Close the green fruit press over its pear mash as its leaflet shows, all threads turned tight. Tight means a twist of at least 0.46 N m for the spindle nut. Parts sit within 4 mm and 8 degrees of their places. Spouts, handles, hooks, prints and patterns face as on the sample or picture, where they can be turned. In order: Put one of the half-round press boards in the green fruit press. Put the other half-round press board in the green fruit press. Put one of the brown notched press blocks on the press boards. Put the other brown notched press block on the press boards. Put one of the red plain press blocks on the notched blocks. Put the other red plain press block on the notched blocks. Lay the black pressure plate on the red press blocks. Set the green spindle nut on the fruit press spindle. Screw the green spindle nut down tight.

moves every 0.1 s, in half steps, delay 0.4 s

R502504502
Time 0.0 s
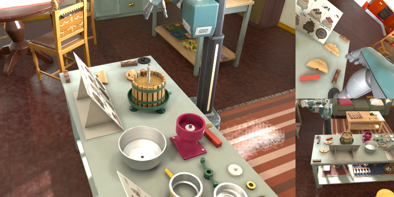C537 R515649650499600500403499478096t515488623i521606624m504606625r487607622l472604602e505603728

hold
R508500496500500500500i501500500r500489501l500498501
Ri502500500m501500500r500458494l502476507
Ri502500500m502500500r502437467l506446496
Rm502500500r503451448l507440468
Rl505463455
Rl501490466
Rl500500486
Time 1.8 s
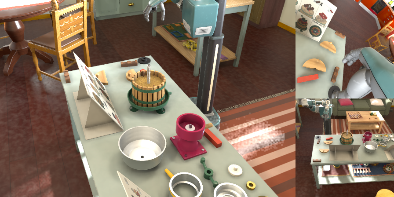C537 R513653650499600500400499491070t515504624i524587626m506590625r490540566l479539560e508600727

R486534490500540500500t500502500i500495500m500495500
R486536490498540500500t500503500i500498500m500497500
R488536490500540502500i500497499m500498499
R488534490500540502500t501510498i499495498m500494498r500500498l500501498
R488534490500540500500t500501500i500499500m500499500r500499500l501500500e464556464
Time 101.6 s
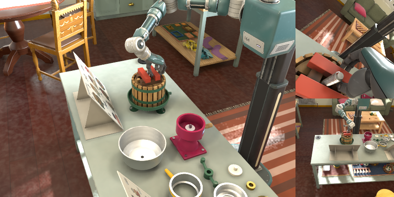C537 R513690559505600502593495536027t515527624i524569625m506569625r490542556l478542551e537612610

R514474498r500499504l501499503
R514456498l500499503
R512442504t500496500i500503500m500504500r500501504l500499504
R510428522500488500500t500490500i500509500m500509500r500501504
R505426548500480500500t500490501i500510500m500510500l501500503e496468484
R501454578500472498500r500500502e500472494
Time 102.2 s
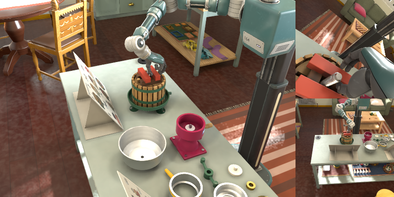C537 R513688560505600502593495536032t515524624i524571626m506571625r490540561l478540555e538611611

R497488600500466498500t500497500e502488502
R495520610500464498500
R491532610500466498500
R491542608500466498500
R491544606500466500500
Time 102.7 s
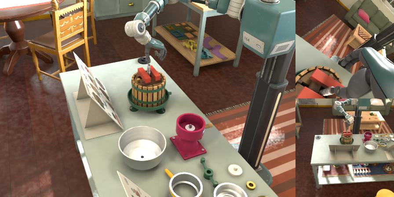C537 R512673569504600501589496545052t515513625i524580626m506581625r490541565l479539559e541601618

R493548606500468500500
R493550604500468500500
R491552604500468500500
R491552604500468502500
R493550604500468502500
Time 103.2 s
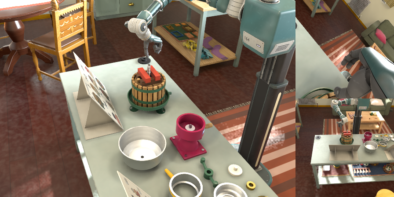C537 R509679593504600501574496568054t515513624i524581626m506582625r490541566l479539559e549604633

R493550604500468500500
R493550604500468500500
R491550604500468500500
R493550604500468502500e492530490
R493550604500468502500
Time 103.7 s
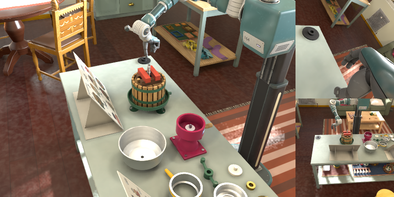C537 R506694622503600501550498587054t515513624i524581626m506582625r490541566l479539559e558608644

R495552604498468500500
R491552602498468500500
R491552600500468502500
R493550600500468502500
R493550602498468502500
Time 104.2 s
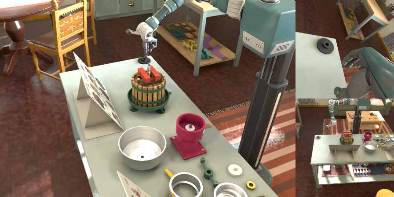C537 R503707648502600501524499597054t515513624i524581626m506582625r490541566l479539559e567613652

R493550600498468502500
R495548588500470502500
R495544572500476502500
R499538542500486502500
R502528516500494502500
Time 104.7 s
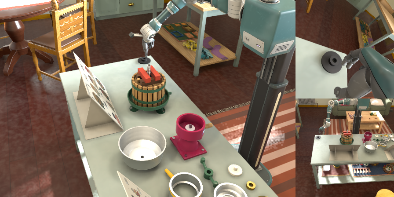C537 R500720674502600500496500600054t515513624i524581626m506582625r490541566l479539559e570616654

R506514500
hold
hold
R508494498
R506500500502500502500
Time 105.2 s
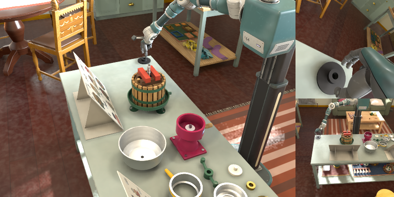C537 R498731690501600500478501598054t515513624i524581626m506582625r490541566l479539559e566623650

R504506502
R504518504502500502500
R506526500t500503500i500497500m500497500
R508524498t501505500i500498500m500498500
R508514494t501514499i499494500m500494499r500500498l500500499
R510504494t500502500i500498500m500499500r500499500l500500501
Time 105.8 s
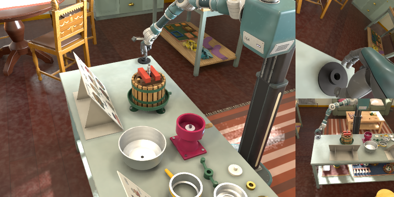C537 R497733691500600500478500598054t515513624i524581626m506582625r490541566l479539559e565625648

Rt500497500m500499500l500500501
Rr500500501
Rt500501500i500497500m500498500
Rt500504500i500495500m500495500
Rt500505500i500494500
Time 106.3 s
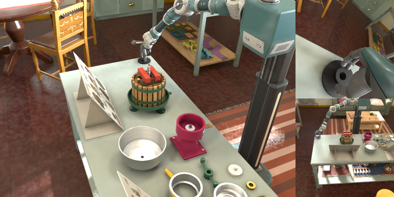C537 R496740691500600500478500598041t515520624i523577626m506577625r490540565l479539559e562631644

Rt500504500i500494500m500495500
Rt500499500i500494500m500495500
Ri500494500m500495500
Ri500499499m500495500
Rm500495500
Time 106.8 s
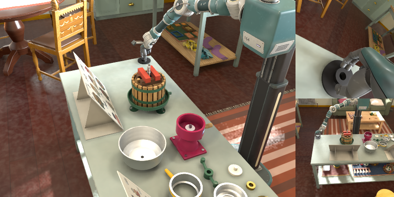C537 R496740691500600500478500598039t515519624i524573626m506573625r490540566l479539560e562631644

Rt501511499i499493499m500497499r500500499l500500499
Rt501522496i499488498m500493497r500500497l501500497
Rt501522495
Rt502522495i498487497m499491497r500500497l501501497
Rr500500497l501500497
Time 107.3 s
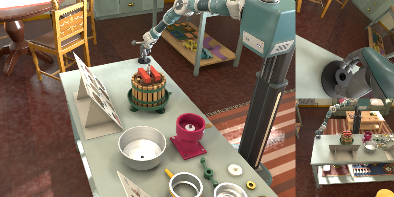C537 R496740691500600500478500598036t515518624i524569625m506568625r490540566l479539560e562631644

Rr500500497l500500498
Rm500491497r500500497l500500498
hold
Rr500501497l500501498
hold
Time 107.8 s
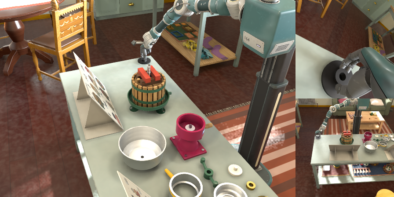C537 R496740691500600500478500598032t515520624i524567626m506567625r490540562l479540556e562631644

R510490494
Rr499501499l500501498
hold
hold
R508478496r500501499
R508464494
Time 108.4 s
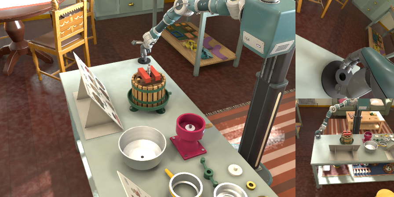C537 R496740691500600500478500598032t515520624i524567626m506567625r490541557l479541553e562631644

R510444482t502523494i498486496r500501499
R512428462502498502500t503526493i498485495m500489496e504472514
R513422434502494502500t503529492i498483495m500488495e512470518
R513428414502492500500t503530491i498483494m500487495
R513438402500492500500
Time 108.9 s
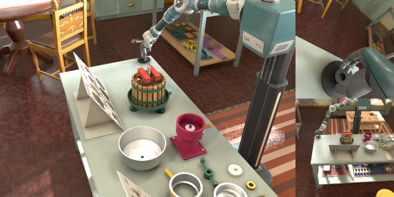C537 R496737691500600500478500598032t515520624i524567626m506567625r490542556l478541551e563629646

R511440400500492500500m499488495
R511440400500492500500
R513440400500492498500
R513440402498492500500
R513440402498492500500
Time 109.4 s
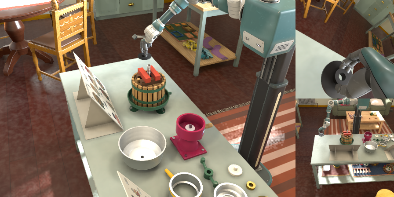C537 R497720671499600501473499596031t515520624i524567626m507567625r490543556l478541551e574617656

R511440402500492500500
R509440400500492498500
R511440400500492498500
R511440400500492500500
R513440402500492500500e425498451
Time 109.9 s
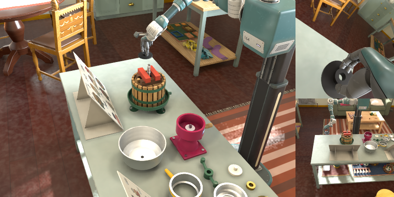C537 R499705646499600501466499594031t515520624i524567626m506567625r490543556l478541551e579613659

R511440402500492500500e419494445
R511440402500494500500e417490441
R511440402500494500500e413490433
R511440402500492498500e413488427
R511440402500492498500e413484419
